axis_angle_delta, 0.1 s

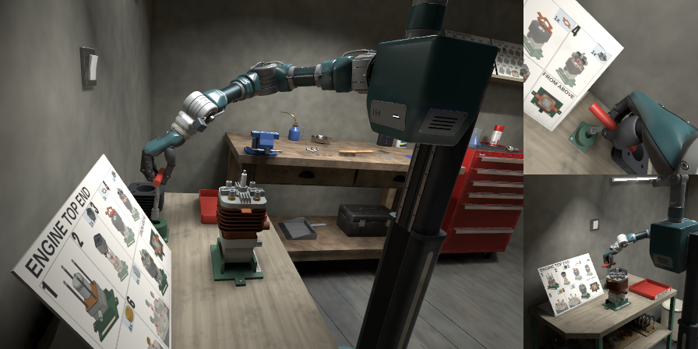R 637 -145 975, 0 0 -100, 99 15 0, 4, tips 16 35 124, 21 54 125, 4 55 125, -13 50 122, -28 51 109. Base. Camera 574 645 1265, -26 -92 -30, -97 23 12

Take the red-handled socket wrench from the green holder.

position: -1.9 1.0 2.4; rotation: 0.02 0.06 -1.00 12.5; gripper: 0.0; thumb: 0.0 1.1 -0.3; index: 0.0 -0.5 -0.2; middle: 0.0 -0.3 -0.1; ring: 0.0 -0.1 0.0; little: 0.1 0.0 0.0
